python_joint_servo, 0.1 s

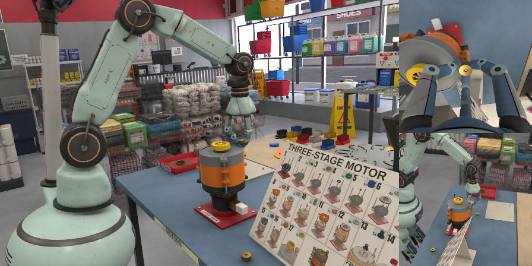R joints 11 16 99 2 58 31, 463 -86 1040, 0 1 -100, 73 -68 -1, 19, tips 0 -17 146, 16 8 146, -15 9 146. Torso joints 273. Base. Camera -186 -898 1327, 50 83 -24, 85 -53 -8
arm.servo_j([0.189, 0.278, 1.726, 0.037, 1.004, 0.542])
arm.gripper.move(0.019)
arm.move_thumb(0.000, -0.017, 0.146)
arm.move_index(0.016, 0.008, 0.146)
arm.move_middle(-0.015, 0.009, 0.146)
torso.move(0.273)
base.move(0.000, 0.000, 0.000)

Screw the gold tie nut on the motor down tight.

arm.servo_j([0.190, 0.276, 1.727, 0.039, 1.003, 1.039])
arm.gripper.move(0.005)
arm.move_thumb(0.000, -0.002, 0.138)
arm.move_index(-0.003, -0.001, 0.135)
arm.move_middle(0.003, -0.003, 0.135)
